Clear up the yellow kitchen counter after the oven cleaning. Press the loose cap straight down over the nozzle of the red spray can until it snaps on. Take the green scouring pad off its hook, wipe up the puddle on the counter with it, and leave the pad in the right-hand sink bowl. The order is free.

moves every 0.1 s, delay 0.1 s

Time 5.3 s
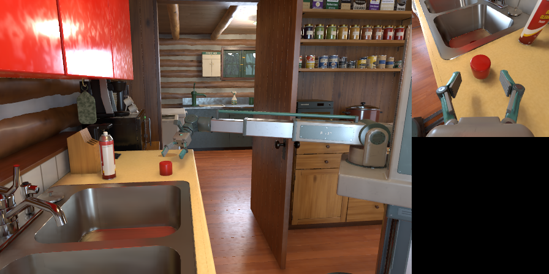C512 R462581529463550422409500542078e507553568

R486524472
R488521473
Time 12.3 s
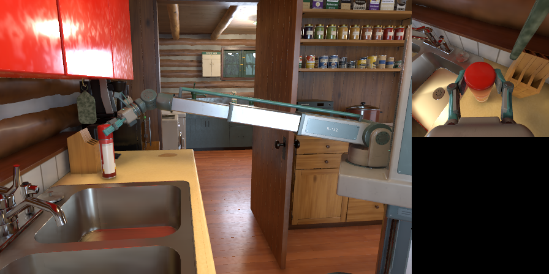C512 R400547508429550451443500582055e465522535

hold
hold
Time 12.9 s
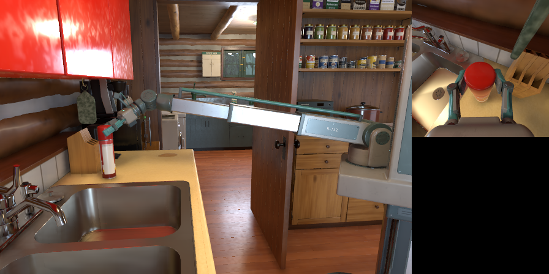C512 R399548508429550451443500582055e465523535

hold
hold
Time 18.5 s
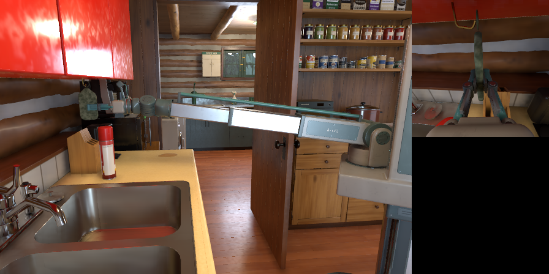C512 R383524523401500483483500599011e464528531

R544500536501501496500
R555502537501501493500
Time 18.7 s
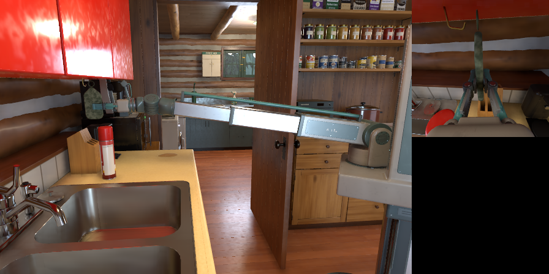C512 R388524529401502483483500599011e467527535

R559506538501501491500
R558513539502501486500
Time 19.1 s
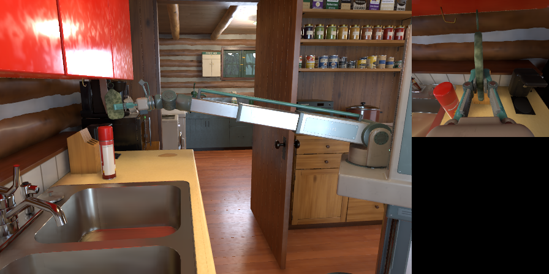C512 R409528542402516484484500599011e489523548

R542537539505502470500
R537542538505502467500
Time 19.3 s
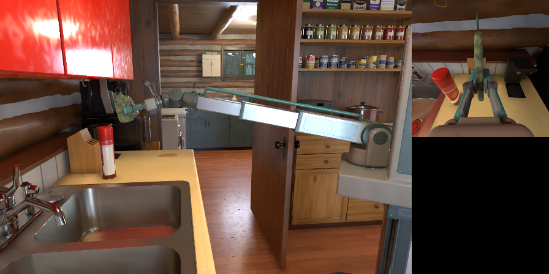C512 R414532546405526485484500599011e492522550

R534544536505503466500
R532545536505503466500
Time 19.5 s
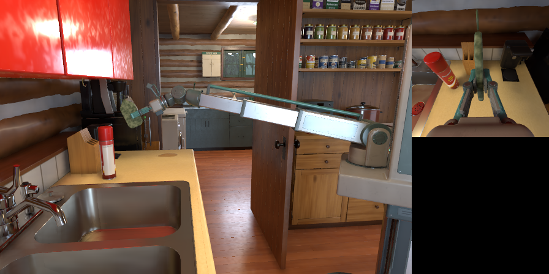C512 R422540554413548487486501599011e495518557

R532544534505502466500
R531543532505502466500
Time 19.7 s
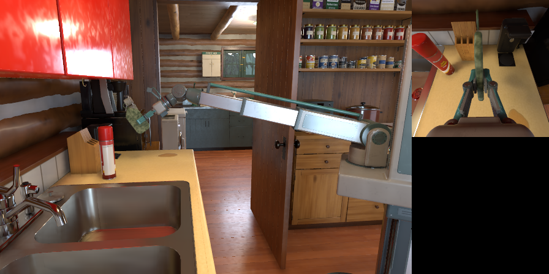C512 R427547559423563490487501599011e494517560

R530542531505502467500
R528541529505502467500
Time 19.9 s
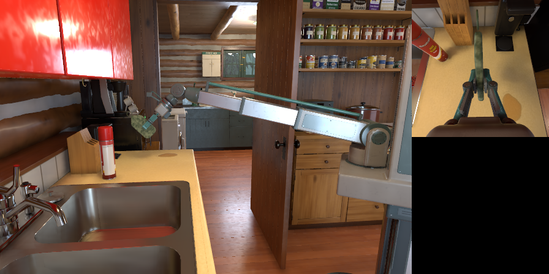C512 R431553563433573491488501599011e493516562

R527540527504502468500
R525539525504501468500
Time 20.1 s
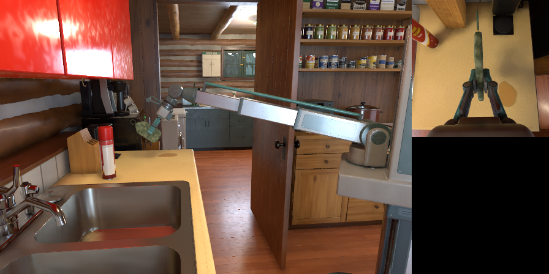C512 R435559567447584494490500599011e490516565

R523537524504501469500
R521536522504501470500
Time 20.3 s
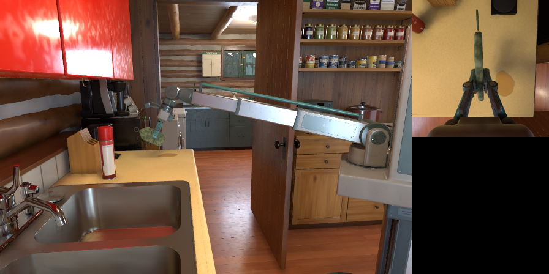C512 R439566571462592496490500600011e486517568

R519534520504501472500
R516530516503501475500
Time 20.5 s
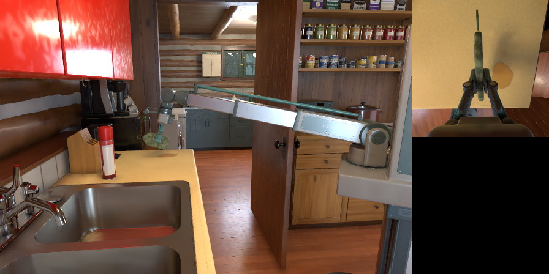C512 R443571575478597498491500600011e481520570

R513524512502501480500
R508515507501501487500
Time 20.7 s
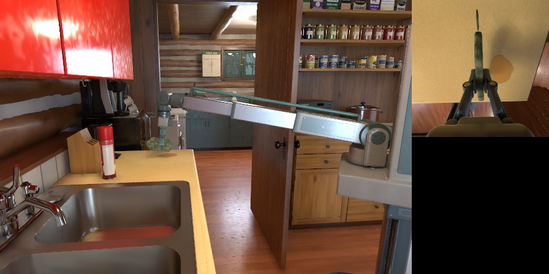C512 R445576578491600499491500600011e475523572

R505508504501500493500
R502502501
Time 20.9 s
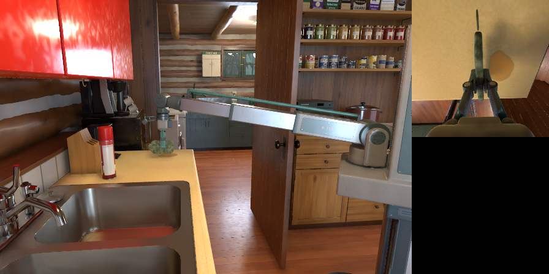C512 R447579579499600500492500600011e472525573

hold
hold
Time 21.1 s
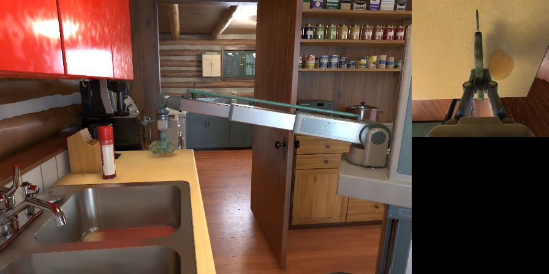C512 R447579579500600500492500600011e471526573

hold
R500508500
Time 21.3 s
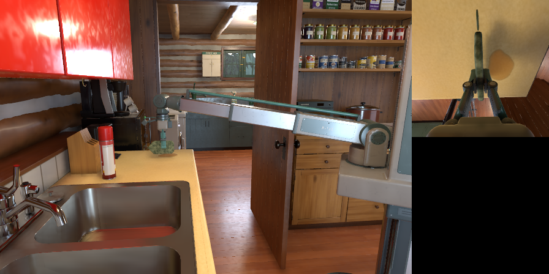C512 R447579579500600500492500600011e471526573

R500516501
R499520503
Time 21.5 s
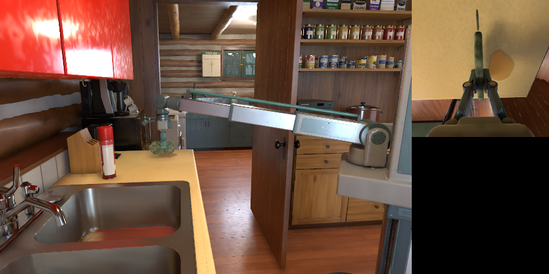C512 R447580579500600500492500600011e471526573

R499517507
R499510510
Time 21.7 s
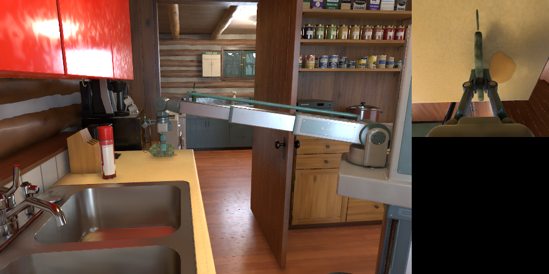C512 R447584580500600500492500600011e471530574

R499505512
R499501513
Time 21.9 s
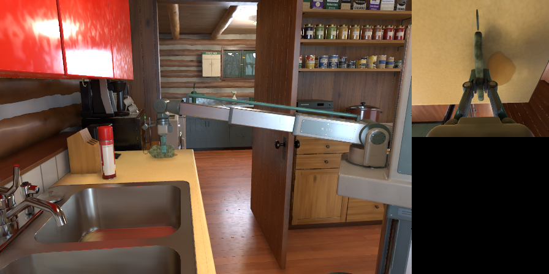C512 R447585581500600500492500600011e471531574

R499500514
R499500515
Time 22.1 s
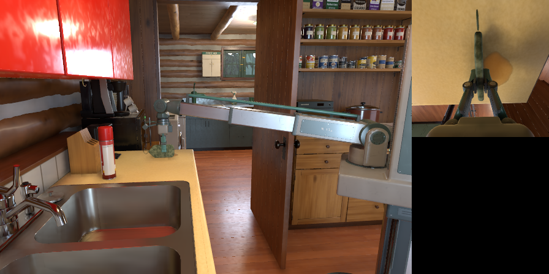C512 R447585583500600500492500600011e471531576

R498500515
R498500515
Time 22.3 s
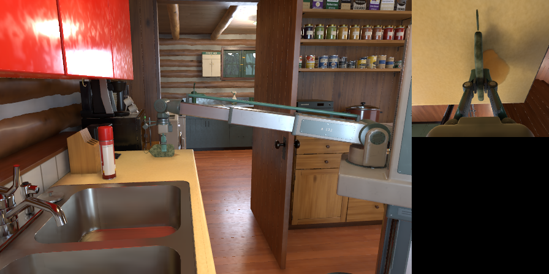C512 R446585585500600500492500600011e470531578

R498500514
R499500514
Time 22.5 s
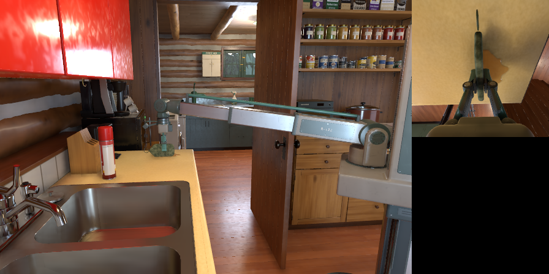C512 R446585588500600500492500600011e470531580

R499500514
R499500514
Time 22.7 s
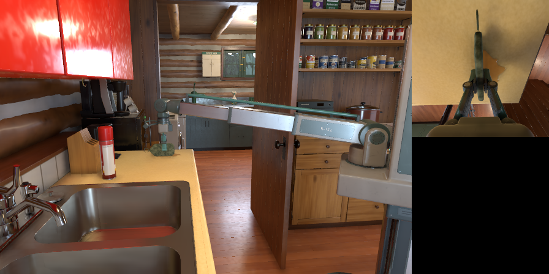C512 R446585590500600500492500600011e470531583

R498500514
R498500514
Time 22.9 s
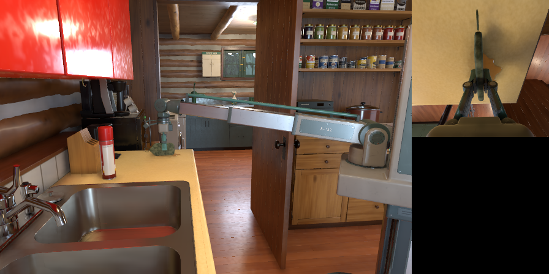C512 R446585592500600500492500600011e470531585

R499500515
R499500515
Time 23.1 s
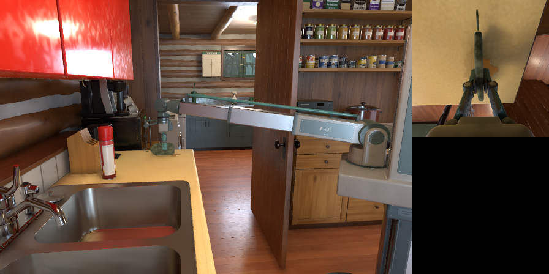C512 R446585595500600500492500600011e469531587

R499500514
R498500514
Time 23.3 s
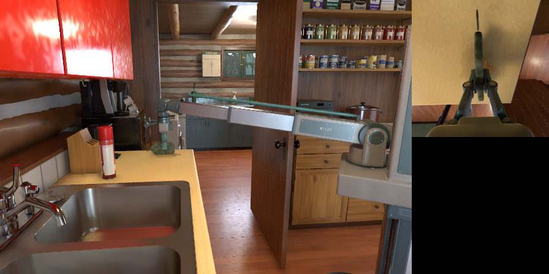C512 R445585598500600500492500600011e469531590

R498500514
R499500514
